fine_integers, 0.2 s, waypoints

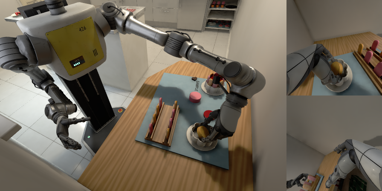R 357 -225 906, 81 59 4, 59 -81 -6, 104, tips 9 -10 133, 25 112 135, 7 113 135, -11 113 131. L 749 86 909, -37 -21 -91, -47 88 -1, 33, tips 13 -15 133, 17 -81 135, 7 -47 74, -11 -45 65. Base. Camera 796 -245 1420, -52 46 -72, 73 67 -9
35746,-22520,90571,-18233,-5325,-18542,10370,876,-998,13307,2489,11225,13492,652,11268,13534,-1138,11308,13135,74892,8610,90900,6538,-26364,1603,3315,1275,-1454,13312,1715,-8068,13471,666,-4708,7380,-1072,-4458,6529,0,0,0

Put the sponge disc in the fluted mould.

35744,-22516,90576,-18234,-5327,-18542,10370,876,-993,13308,2491,11222,13493,655,11266,13535,-1140,11305,13136,74898,8599,90968,6542,-26366,1583,4028,1180,-1013,13315,1710,-8617,13526,665,-4709,7371,-1070,-4460,6520,18,8,-5
